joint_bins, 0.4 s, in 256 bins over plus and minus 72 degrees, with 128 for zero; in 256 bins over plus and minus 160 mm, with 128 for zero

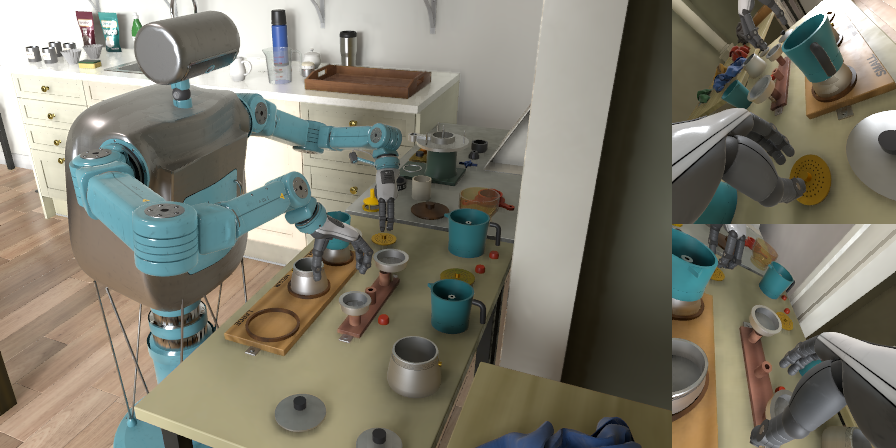R joints 103 34 -96 119 60 -58 50, 474 -24 112, 0 0 -100, 71 71 0, 79, tips 15 0 125, 24 93 125, 6 94 125. L joints 16 62 -1 114 88 -74 -38, 436 330 55, 0 0 -100, -50 87 0, 29, tips 15 -25 124, 23 -69 125, 6 -69 125. Torso joints 217. Base. Camera 937 -996 740, -39 81 -44, 90 43 -2

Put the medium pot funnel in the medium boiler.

126 131 128 115 136 136 111 211 128 128 128 128 128 128 128 128 128 128 128 128 128 128 128 128 77 128 128 128 128 128 128 128 128 128 128 128 128 128
